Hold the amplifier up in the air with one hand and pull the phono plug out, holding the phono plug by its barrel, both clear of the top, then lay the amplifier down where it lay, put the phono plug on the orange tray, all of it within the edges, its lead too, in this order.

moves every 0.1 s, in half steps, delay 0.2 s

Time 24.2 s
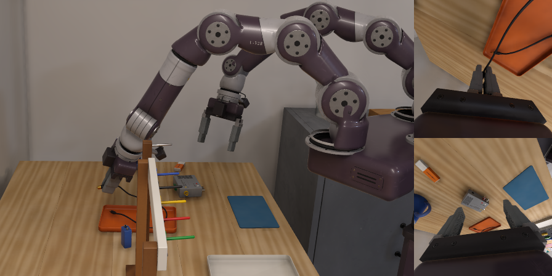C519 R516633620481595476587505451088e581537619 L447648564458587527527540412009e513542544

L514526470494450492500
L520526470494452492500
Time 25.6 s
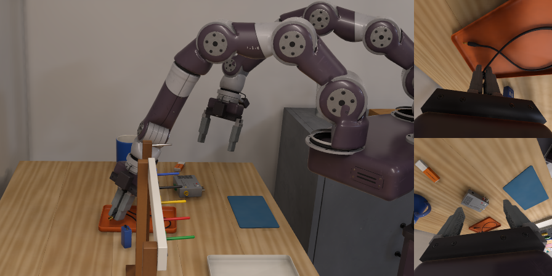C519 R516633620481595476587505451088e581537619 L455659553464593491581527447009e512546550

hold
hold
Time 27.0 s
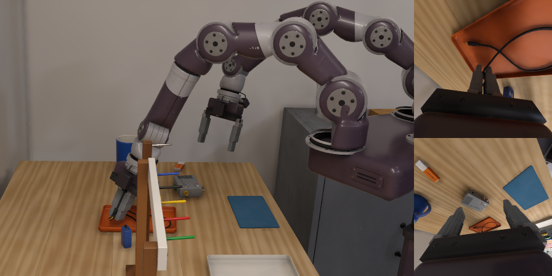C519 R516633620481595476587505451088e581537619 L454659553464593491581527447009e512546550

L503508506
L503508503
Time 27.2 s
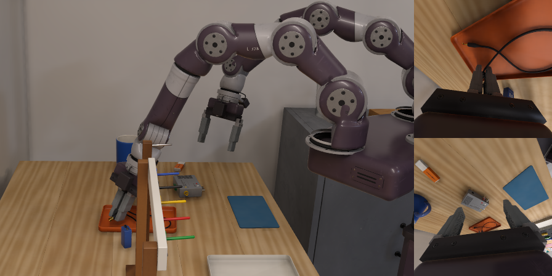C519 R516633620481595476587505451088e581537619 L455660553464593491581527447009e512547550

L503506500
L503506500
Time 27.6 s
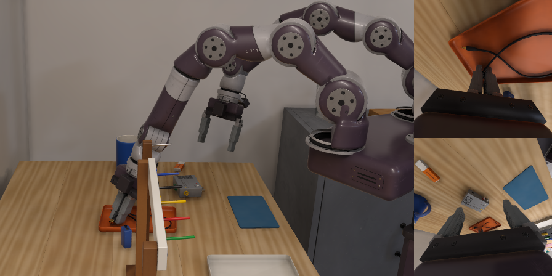C519 R516633620481595476587505451088e581537619 L455662554464593491581527447009e512549551

hold
hold
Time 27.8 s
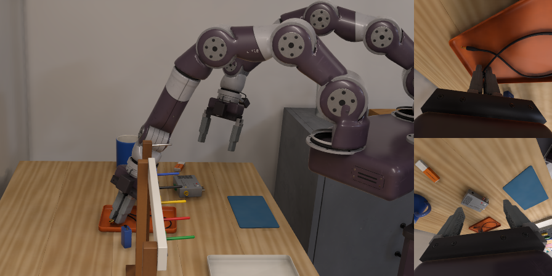C519 R516633620481595476587505451088e581537619 L455662554464593491581527447009e512549551

hold
hold
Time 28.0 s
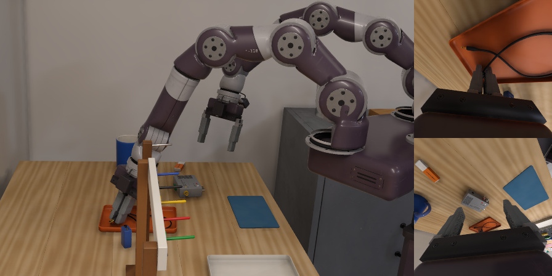C519 R516633620481595476587505451088e581537619 L455662554464593491581527447009e512549551

L503496500
L503494500500500500510
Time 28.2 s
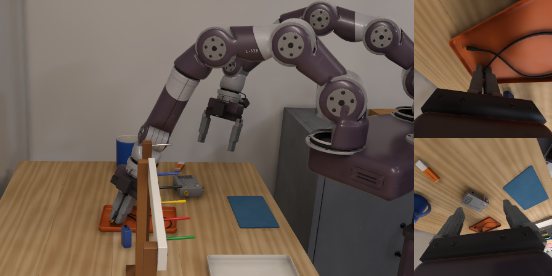C519 R516633620481595476587505451088e581537619 L455662554464593491581527447009e512549551

L503492500
hold
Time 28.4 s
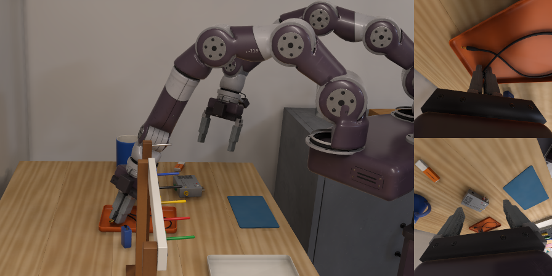C519 R516633620481595476587505451088e581537619 L455662554464593491581527447010e512549551

hold
hold
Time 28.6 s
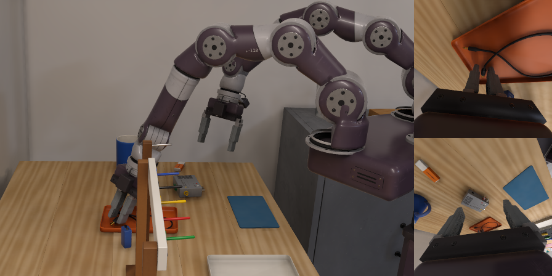C519 R516633620481595476587505451088e581537619 L455661554464593491581527447019e512548551

L503496500
L504492498
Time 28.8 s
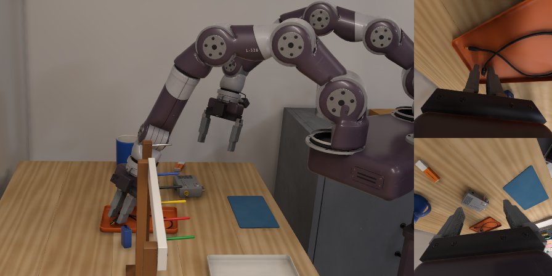C519 R516633620481595476587505451088e581537619 L455661554464593491581527447019e512548551

L506482500
L507470501500500500506
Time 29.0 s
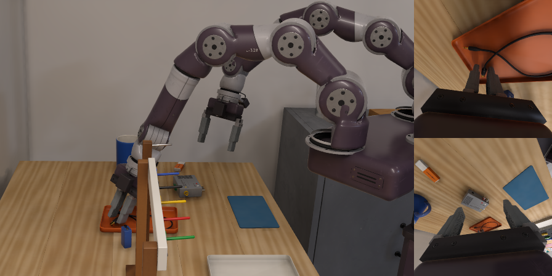C519 R516633620481595476587505451088e581537619 L455661554464593491581527447019e512548551

L509454503
L513440501500500500514
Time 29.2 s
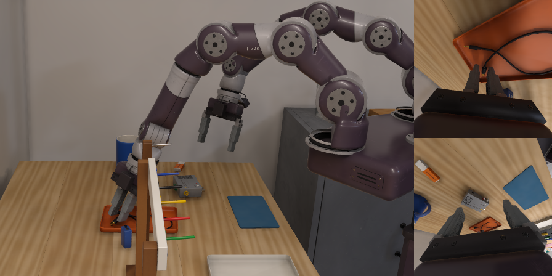C519 R516633620481595476587505451088e581537619 L455658554464593491581527447025e512545551

L514424502
L514414502500500500515
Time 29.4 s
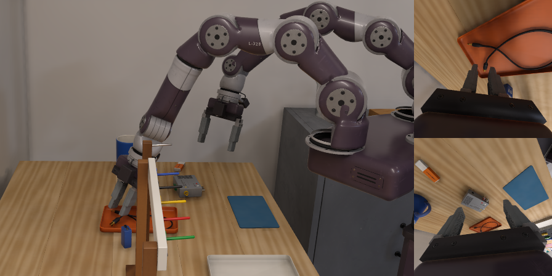C519 R516633620481595476587505451088e581537619 L456652554464593491581527447039e514539551

L514418502
L514432502501500499515
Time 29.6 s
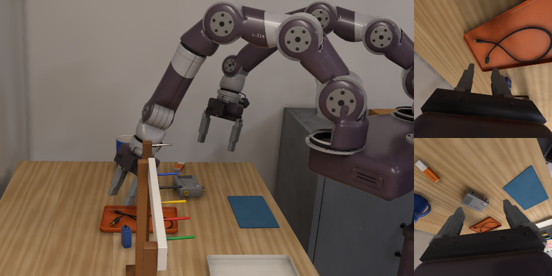C519 R516633620481595476587505451088e581537619 L457645554463593492581527447053e515536551

L511454502
L507472501
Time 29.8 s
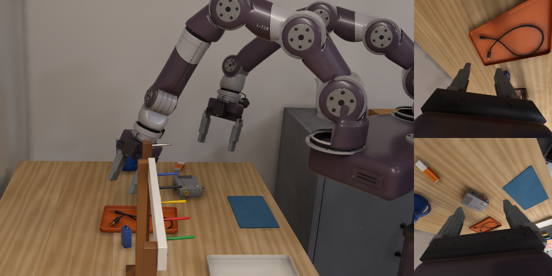C519 R516633620481595476587505451088e581537619 L458636555463593492580527447069e519525550

L504486501
hold
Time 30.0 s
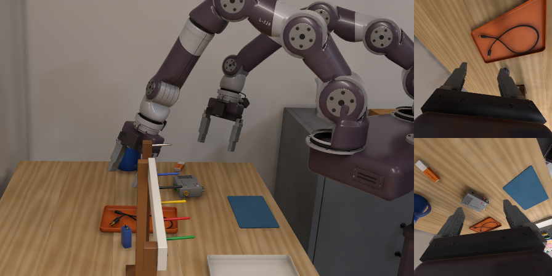C519 R516633620481595476587505451088e581537619 L459633555463593492581527447069e520522550

hold
L504498498
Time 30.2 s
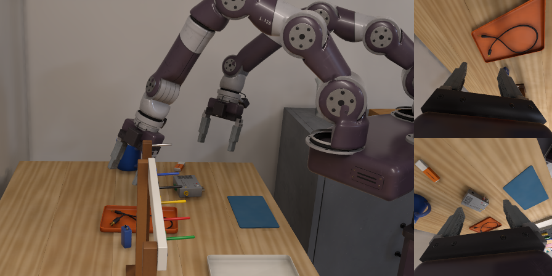C519 R516633620481595476587505451088e581537619 L459632555464593492581527447069e520522550

hold
hold
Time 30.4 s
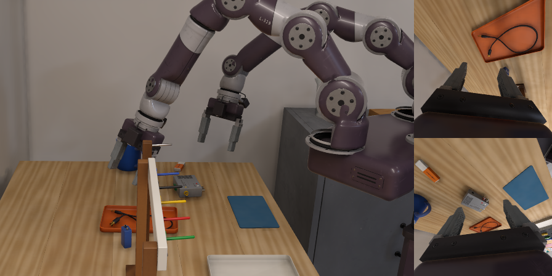C519 R516633620481595476587505451088e581537619 L459632555464593492581527447069e520522550

hold
hold
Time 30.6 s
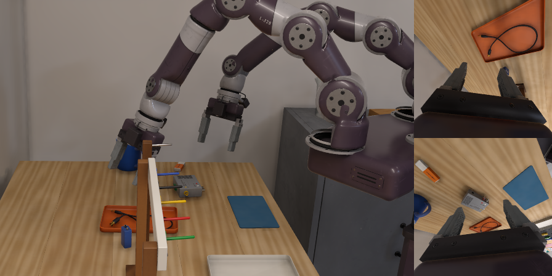C519 R516633620481595476587505451088e581537619 L459632555464593492581527447069e520522550

hold
hold
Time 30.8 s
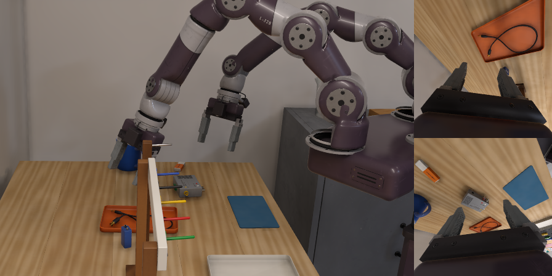C519 R516633620481595476587505451088e581537619 L459632555464593492581527447069e520522550

hold
hold
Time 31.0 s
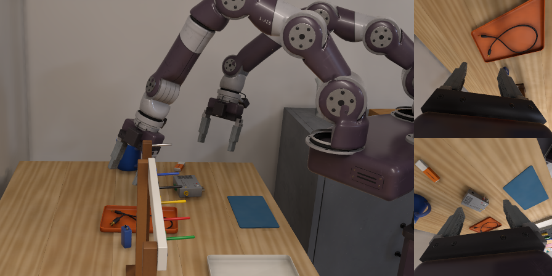C519 R516633620481595476587505451088e581537619 L459632555464593492581527447069e520522550

done
